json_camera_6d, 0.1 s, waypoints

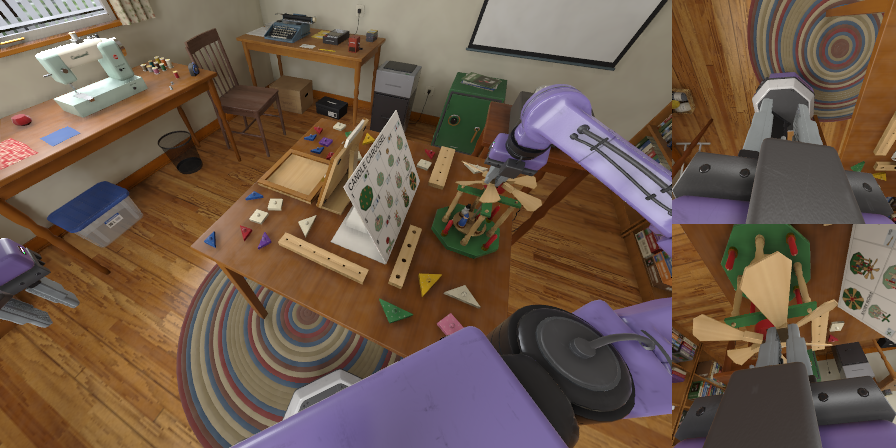R 387 -113 591, 15 32 93, -90 -35 27, 11. L -443 132 379, 1 62 78, 61 -63 49, 27. Base. Camera 1429, 0 -62 -79
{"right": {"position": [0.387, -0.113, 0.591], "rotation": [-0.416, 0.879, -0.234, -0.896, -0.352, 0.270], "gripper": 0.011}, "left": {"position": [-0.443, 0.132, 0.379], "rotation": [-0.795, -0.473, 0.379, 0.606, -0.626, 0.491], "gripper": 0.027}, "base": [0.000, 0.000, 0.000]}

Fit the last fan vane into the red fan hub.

{"right": {"position": [0.425, -0.119, 0.609], "rotation": [-0.413, 0.879, -0.236, -0.896, -0.347, 0.276], "gripper": 0.007}, "left": {"position": [-0.443, 0.131, 0.379], "rotation": [-0.795, -0.469, 0.384, 0.606, -0.628, 0.489], "gripper": 0.027}, "base": [0.000, 0.000, 0.001]}
